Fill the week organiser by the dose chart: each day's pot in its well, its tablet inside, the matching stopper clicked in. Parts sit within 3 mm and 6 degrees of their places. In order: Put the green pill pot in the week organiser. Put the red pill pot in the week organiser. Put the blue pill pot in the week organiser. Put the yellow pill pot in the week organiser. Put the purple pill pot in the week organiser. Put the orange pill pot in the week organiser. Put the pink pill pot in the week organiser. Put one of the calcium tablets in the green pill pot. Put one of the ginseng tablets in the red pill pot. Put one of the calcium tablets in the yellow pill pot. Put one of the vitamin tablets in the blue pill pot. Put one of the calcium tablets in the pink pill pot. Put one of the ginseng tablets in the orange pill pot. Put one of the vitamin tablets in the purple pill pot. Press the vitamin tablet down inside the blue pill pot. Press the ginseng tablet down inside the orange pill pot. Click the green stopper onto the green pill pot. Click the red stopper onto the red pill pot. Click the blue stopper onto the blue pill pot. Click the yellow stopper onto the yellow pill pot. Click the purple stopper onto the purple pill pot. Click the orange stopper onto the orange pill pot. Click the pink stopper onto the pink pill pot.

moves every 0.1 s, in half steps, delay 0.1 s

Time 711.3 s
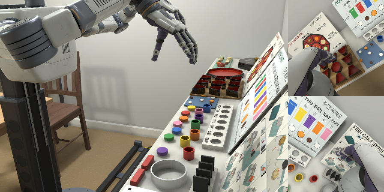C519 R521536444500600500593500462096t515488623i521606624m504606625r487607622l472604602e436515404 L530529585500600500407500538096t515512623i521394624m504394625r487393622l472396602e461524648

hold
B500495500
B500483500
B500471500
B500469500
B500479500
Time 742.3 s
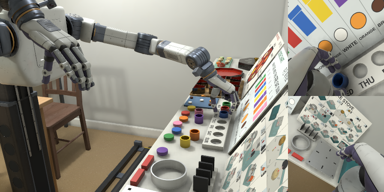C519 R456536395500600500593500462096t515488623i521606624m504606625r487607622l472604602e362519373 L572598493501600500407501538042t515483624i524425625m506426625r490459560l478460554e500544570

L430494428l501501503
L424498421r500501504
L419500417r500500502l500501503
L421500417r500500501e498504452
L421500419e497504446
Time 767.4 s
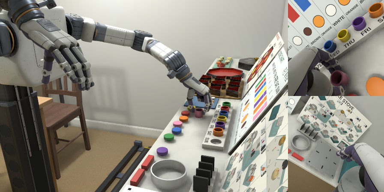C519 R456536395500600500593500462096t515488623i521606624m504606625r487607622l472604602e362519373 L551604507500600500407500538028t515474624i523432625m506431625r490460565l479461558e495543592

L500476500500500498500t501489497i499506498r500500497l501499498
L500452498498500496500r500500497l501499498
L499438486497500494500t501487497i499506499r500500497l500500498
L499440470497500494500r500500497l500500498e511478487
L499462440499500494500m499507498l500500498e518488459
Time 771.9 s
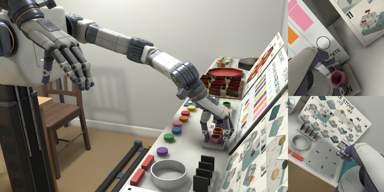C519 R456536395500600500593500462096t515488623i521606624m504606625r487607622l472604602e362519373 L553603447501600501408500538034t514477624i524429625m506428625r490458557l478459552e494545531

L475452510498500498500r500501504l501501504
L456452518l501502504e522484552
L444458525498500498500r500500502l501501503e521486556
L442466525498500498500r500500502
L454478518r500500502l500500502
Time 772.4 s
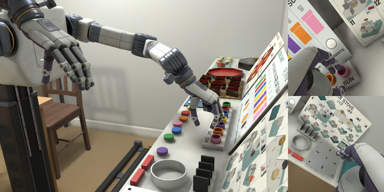C519 R456536395500600500593500462096t515488623i521606624m504606625r487607622l472604602e362518373 L544591451503600499408503538034t515478624i524429625m506429625r490459563l479462557e498541540

L471486512r500500502
L486494505r500500502l500500501
L496498502l500500501
L500500500500500500500r500500501
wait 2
Lt500504501i499495501m500504498
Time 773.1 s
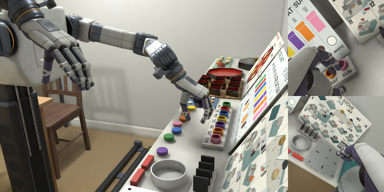C519 R456536395500600500593500462096t515488623i521606624m504606625r487607622l472604602e362518373 L539588453503600499408504538034t515478624i524429625m506429625r490459566l478461559e500541546

Lt500514502i497483502m499517486
Lt500526501i495473501m499527467
Lt500529498i494472498m500523458
Lt500522497i494482496m501511468
Lm501501481
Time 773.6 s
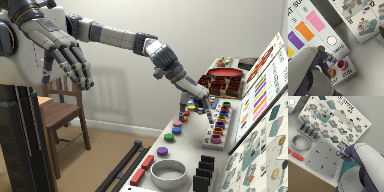C519 R456536395500600500593500462096t515488623i521606624m504606625r487607622l472604602e362518373 L539588453503600499408504538062t515505625i518399626m505457588r490459566l478461559e500541546

Lm501500492
Lm500500495
L502500504t500495501i499506500m500500498
L510502525t501484501i500512500
L520506552t501484500i500512500
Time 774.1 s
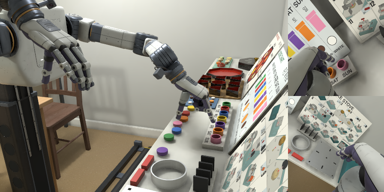C519 R456536395500600500593500462096t515488623i521606624m504606625r487607622l472604602e362518373 L539588453503600499408504538066t515510624i515401625m506457574r490459566l478461559e500541546

L531510579t500487496i500512491e508502573
L538514598t500490490i501513482e506500589
L541514604t500489484i501511484e502498593
L541514606t500490486i501509490
L541512604t501489491i501510498
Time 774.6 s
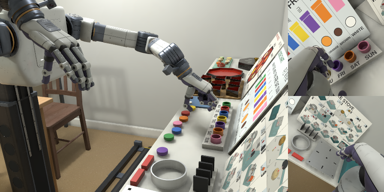C519 R456536395500600500593500462096t515488623i521606624m504606625r487607622l472604602e362519373 L548591477503600499408504538032t516487612i516422609m506457574r490459566l478461559e501541565

L541514604t501490497i501505500
L541512604t501495499i501505500
L541512604e481490577
L541514606e480486573
L541514606t500499500i500501500e478488566
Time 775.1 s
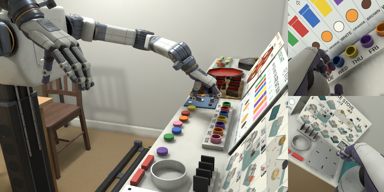C519 R456536395500600500593500462096t515488623i521606624m504606625r487607622l472604602e362518373 L559595504503600499408504538019t517477606i517431608m506457574r490459566l478461559e497541587

L541514606t500499500
L543514606t500498500
L543512604t500500499i500502499
L539514604t500496499i500505498m500500498r500500498l501499499
L539512602t500499500i500502500m501500500r500500501l500499500
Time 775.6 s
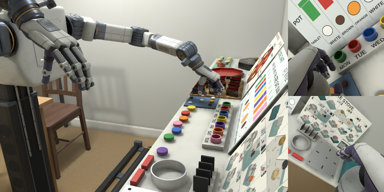C519 R456536395500600500593500462096t515488623i521606624m504606625r487607622l472604602e362518373 L569598532503600499408503538016t517476606i517432607m506457574r490459566l478461559e491539602

L538514594t500495499i500504499m500500498r500500499l500499499e486490527
L528524571t500500501i499497501m500500501r500500501l500500501
L516532544
L507526517t500502501
Li500499500
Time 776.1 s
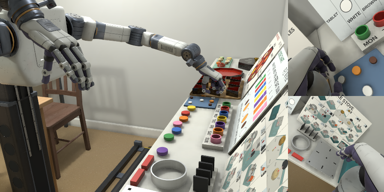C519 R456536395500600500593500462096t515488623i521606624m504606625r487607622l472604602e362518373 L576605551503600499408503538014t517474607i517432608m506457574r490459566l479461560e487539608

hold
hold
hold
L500518500
L500534498
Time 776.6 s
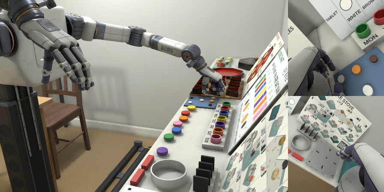C519 R456536395500600500593500462096t515488623i521606624m504606625r487607622l472604602e362518373 L577605551503600499408504538015t517474607i517432607m506457574r490459566l479461560e487539608

L500534498
L500520500
L500508500
hold
hold
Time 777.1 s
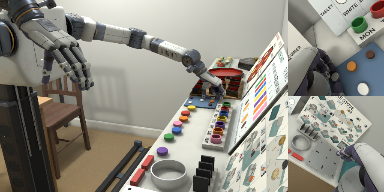C519 R456536395500600500593500462096t515488623i521606624m504606625r487607622l472604602e362518373 L576611551503600499408503538015t517474606i517432607m506457574r490459566l479461560e487541607

Lt501495500i501505500
hold
hold
Li500505500
hold
Lt500499500i500505500
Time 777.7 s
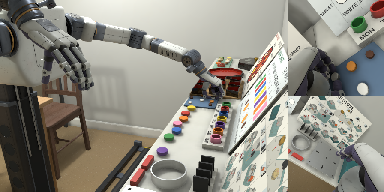C519 R456536395500600500593500462096t515488623i521606624m504606625r487607622l472604602e362518373 L576611551503600499408503538007t518469606i518437607m506457574r490459566l479461560e487541607

Lt500501500i500501500
Lt500499499i500502499m500500498r500500498l500500498
L500500500t500498499m500500497r500500497l501500497
L500494500t501496499i501504499m500500497
L500482500498500498500m500500497r500500497l501499497
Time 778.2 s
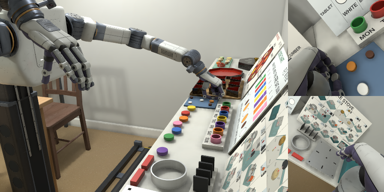C519 R456536395500600500593500462096t515488623i521606624m504606625r487607622l472604602e362518373 L576611551503600499408503538006t518469606i518440608m506457572r490459564l479461558e487541607

L500460500495500490500t500497499i501505498m500500497r500500497
L499444494492500481500t500496499m500500497l500500498
L502448472490500473500m500500497r500500497l500500498
L509464445486500471500m500500497l500500498
L515484421485500469500
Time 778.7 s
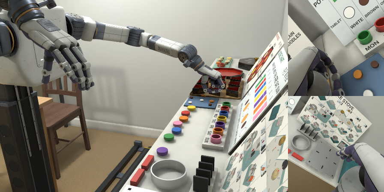C519 R456536395500600500593500462096t515488623i521606624m504606625r487607622l472604602e362518373 L577601548516599494409517538005t518468607i518440608m506457568r490460560l479460554e485539611

L518498407485500465500t500497498m500499498r500499498l500499499
L516504405485500463500
L516504411485500465500
L514510435488498471500e492570451
L510518459492498479500
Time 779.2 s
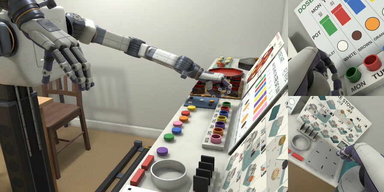C519 R456536395500600500593500462096t515488623i521606624m504606625r487607622l472604602e362518373 L582598525545587481419548533005t518468606i518440608m506456565r490459558l478459553e485555602

L504514482497500488500
L501506494
hold
hold
L502500500
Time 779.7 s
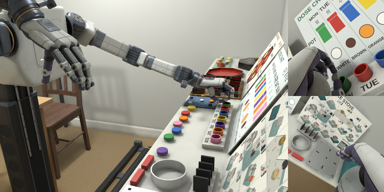C519 R456536395500600500593500462096t515488623i521606624m504606625r487607622l472604602e362518373 L584601519553582478424557531005t518468606i518440608m506456565r490459558l478459553e483562597

Lt500498499i501504498r500499500
L502500500t500499500i500501500
Lt500501500i500499500r500501500
Lt500504500i499497500r500501500
Lt500506501i500495499
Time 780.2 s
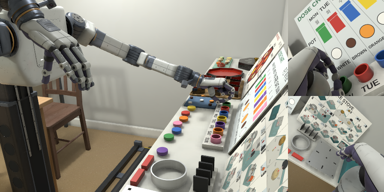C519 R456536395500600500593500462096t515488623i521606624m504606625r487607622l472604602e362518373 L584601519553582478424557531007t518469607i518439609m506456565r490459558l478459553e484562596

hold
L500500500t500503500
hold
L500502504500500502500
L488500517501500506500t499502500
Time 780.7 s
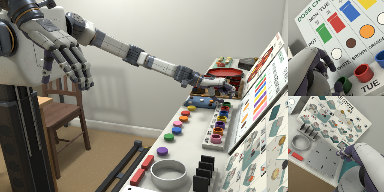C519 R456536395500600500593500462096t515488623i521606624m504606625r487607622l472604602e362518373 L584600519553582478424557531013t518473606i518434608m506456565r490459558l478459553e484562596

L473498534505500512500
L455498552508500521500t499500500i499499500m500500502r500500502l500501501
L444496569512500527500t500498500m500501505r500501504l500500503
L437498575512500529500m500501507l500501503
L437498575511500531500m500500506r500502503l500500503
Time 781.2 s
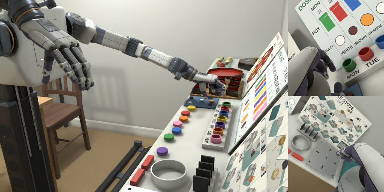C519 R456536395500600500593500462096t515488623i521606624m504606625r487607622l472604602e362518373 L574600532539591484416542534014t517474606i517433608m506456568r490460560l478460554e482553608

L437500575513500531500m500500504r500500502l500500503
L439498575513500531500r500500502l500500502
L442500571512502529500m500500502r500500502l500500502
L448502566510502527500r500500502
L464514545508500523500r500499502l501501502
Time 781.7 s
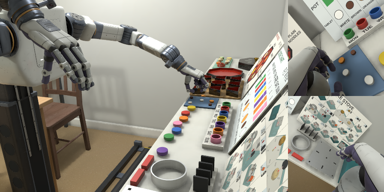C519 R456536395500600500593500462096t515488623i521606624m504606625r487607622l472604602e362518373 L556601552514599495408515538013t517473606i517433608m506457574r491461564l478460558e475538623

L480526526507500517500
L491522509505500510500
hold
hold
hold
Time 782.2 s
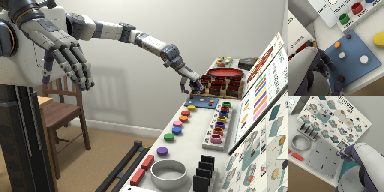C519 R456536395500600500593500462096t515488623i521606624m504606625r487607622l472604602e362518373 L552605557503600499407503538013t517473606i517433608m506456574r491460566l479461560e473536625

L502518500
L502536498
L500534498
L502520500e504500496
hold
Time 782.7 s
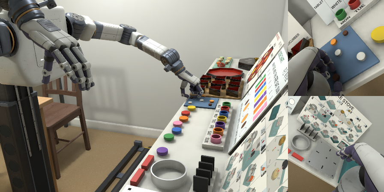C519 R456536395500600500593500462096t515488623i521606624m504606625r487607622l472604602e362518373 L552610557503600499407503538013t517473606i517433608m506456574r491460566l479461560e473538624

hold
hold
Lt500495500i500505500
hold
Li501505500
Li501505500
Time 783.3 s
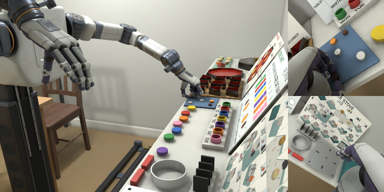C519 R456536395500600500593500462096t515488623i521606624m504606625r487607622l472604602e362519373 L552611557503600499407503538008t517470606i518436608m506456574r491460566l479461560e474537624

Li501505500
Lt500503500i500505500
Lt500502500i500501500
Lt500498498i500502498m500500498r499500499l500500498
L500498500t501496498m500500497r500500497
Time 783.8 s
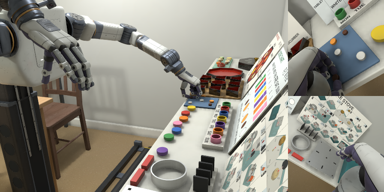C519 R456536395500600500593500462096t515488623i521606624m504606625r487607622l472604602e362519373 L552610557503600499407503538006t517470606i518442608m506456574r491460566l479461560e474537624

L500490500t501496499i501503498m500500497l501500497
L500472500498500498500m500500497r500500497
L500452498497500494500t500498500i501504499m500500497r500500497l501500497
L507446487497500490500m500500497
L517452463495500488500i500505498m500500497r500500497l500500498
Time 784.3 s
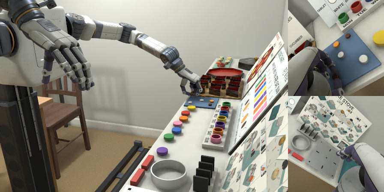C519 R456536395500600500593500462096t515488623i521606624m504606625r487607622l472604602e362519373 L552605556505600498407505538003t518467606i519441607m506456570r490460562l479461556e473535625

L532470436493500485500
L543488415493500483500m500500497l500499498
L550498406493500483500r499499498
L550502404493500483500
L550500404492500481500
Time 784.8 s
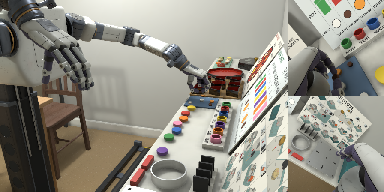C519 R456536395500600500593500462096t515488623i521606624m504606625r487607622l472604602e362519373 L562598539518598492409520537003t518467606i518441608m506456566r490460559l479460553e480541617

L549500402492500479500m500499499r500498499l500499499e539538423
L548502404494500481500
L548502408494500481500
L538510427493500485500
L522522454495500488500
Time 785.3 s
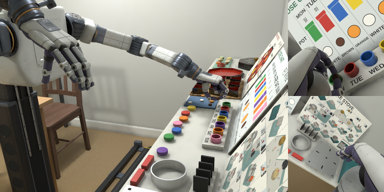C519 R456536395500600500593500462096t515488623i521606624m504606625r487607622l472604602e362518373 L576598514534593486414536535004t518467606i518441608m506455564r490458557l478459552e490551596

L510522481
L503514494
hold
hold
hold
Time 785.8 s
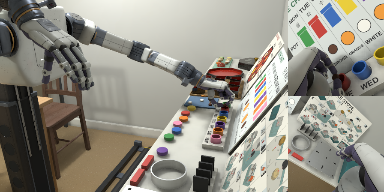C519 R456536395500600500593500462096t515488623i521606624m504606625r487607622l472604602e362518373 L579602507539591484416542534004t518467606i518441608m506455564r490458557l478459552e490556589

L502500498500500498500
Lt499498499i501503499
L502500498t500499500i500501500
Lt500501500i500499500
Lt500504501i499497500
Lt500505500i499496499
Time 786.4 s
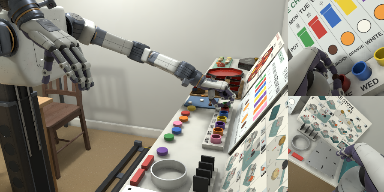C519 R456536395500600500593500462096t515488623i521606624m504606625r487607622l472604602e362518373 L579602507539591484416542534004t518467607i518441608m506455564r490458557l478459552e490556589

hold
hold
Lt500502500i500499500
L500500502t500505500i500495500m500501502r500500502l500500502
L493496509500500504500t499505500i499495500m500501505
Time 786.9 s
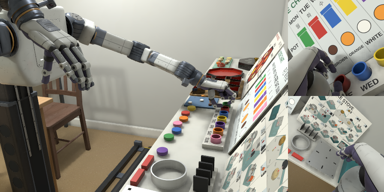C519 R456536395500600500593500462096t515488623i521606624m504606625r487607622l472604602e362518373 L579602507539591484416542534011t518472606i518437608m506455564r490458557l478459552e490556589

L482492519501500508500t499505500m500501507r500502506l500502505
L465492539505500512500t499500500m500500506
L447496556509500517500t500498500m500500505r500501504l500500503
L438498569510500521500r500501503l500500502e482460569
L434500571508500523500r500500502e478458568
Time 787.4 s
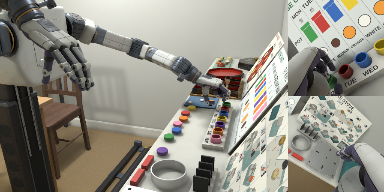C519 R456536395500600500593500462096t515488623i521606624m504606625r487607622l472604602e362518373 L572600515532594487413534536017t517476606i517432608m506456572r490459563l478460557e488552598

L434500571508500523500r500500502l501501502e474460566
L434502571510500523500
L438500567510500523500
L445502559508502521500
L460516543507502517500
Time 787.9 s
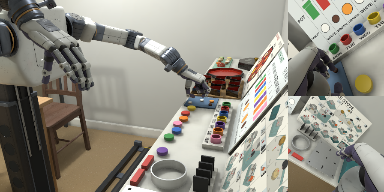C519 R456536395500600500593500462096t515488623i521606624m504606625r487607622l472604602e362518373 L554601533513599495408513537015t517474606i517432608m506457574r490460566l479461559e481542614

L478526524505500512500
L491522509
hold
hold
hold
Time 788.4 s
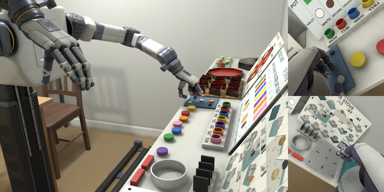C519 R456536395500600500593500462096t515488623i521606624m504606625r487607622l472604602e362518373 L548605540504600499408504538015t517474606i517432608m506456574r490460566l479461559e478541618

L500518500
L500536500
L500534500
L500518498
L500508500
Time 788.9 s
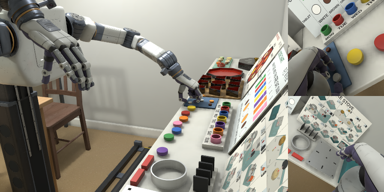C519 R456536395500600500593500462096t515488623i521606624m504606625r487607622l472604602e362518373 L548610540504600499408504538015t517474606i517432608m506456574r490460566l479461559e478543617

hold
hold
Lt500496500i500505500
hold
Li501505500
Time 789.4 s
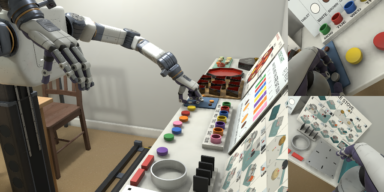C519 R456536395500600500593500462096t515488623i521606624m504606625r487607622l472604602e362518373 L548611540504600499408504538013t517473606i517434608m506457574r490460566l479461559e479543617

Lt501497501i501505500
Li501505500
Li500505500
Lt500502500i500501500
Lt500499499i500502498m500500499r500500499l500500499
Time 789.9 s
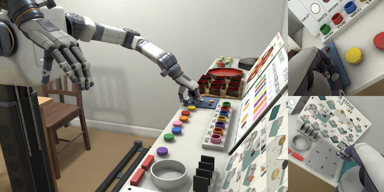C519 R456536395500600500593500462096t515488623i521606624m504606625r487607622l472604602e362518373 L548610540504600499408504538006t518470607i518440608m506457574r490460566l479461559e479543617

L500500500t500498498m500500497r500500497l500500497
L500494500t500496499i500504499l501500497
L500482500i500503499m500500497r500500497
L500464500498500496500t500499500i500502499m500500497r500500497l501499498
L500450496495500490500m500500497
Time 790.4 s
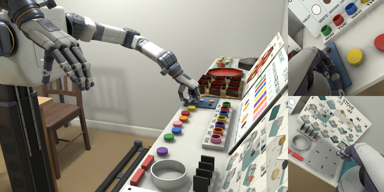C519 R456536395500600500593500462096t515488623i521606624m504606625r487607622l472604602e362518373 L548607540505600498408505538005t517468606i518440608m507456570r490460562l479461556e478542618

L506450480493500485500r500499498l500499499
L512458459493500485500
L522476434493500483500e525516466
L529494414492500479500e533530449
L534502405490500477500
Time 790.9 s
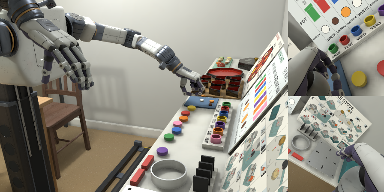C519 R456536395500600500593500462096t515488623i521606624m504606625r487607622l472604602e362518373 L552598529518598493409519537006t518469606i518439608m507456568r490459560l479460555e480542616

L532502404490500477500
L532500406492500477500
L532502408492500477500i501503499
L532502408490500477500t500499499i501504499l500500499
L534502407490500477500t500498499i501505499m500499499r499499499
